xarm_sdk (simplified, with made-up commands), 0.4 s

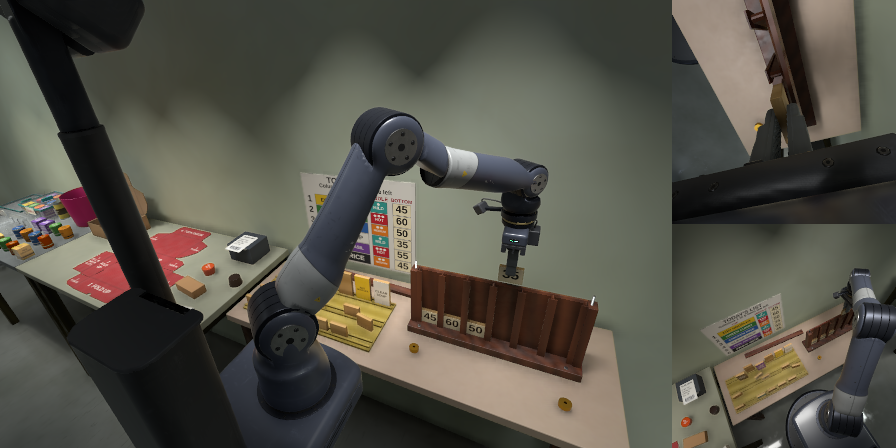R 471 -347 250, 0 -1 -100, 100 1 0, 10. Base. Camera -293 -367 764, 75 48 -46, 49 -87 -11
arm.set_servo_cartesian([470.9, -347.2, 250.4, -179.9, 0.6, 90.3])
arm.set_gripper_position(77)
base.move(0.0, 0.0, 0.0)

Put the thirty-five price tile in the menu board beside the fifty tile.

arm.set_servo_cartesian([470.0, -345.5, 239.5, -179.9, 0.6, 90.3])
arm.set_gripper_position(65)
base.move(0.2, 0.0, 0.0)
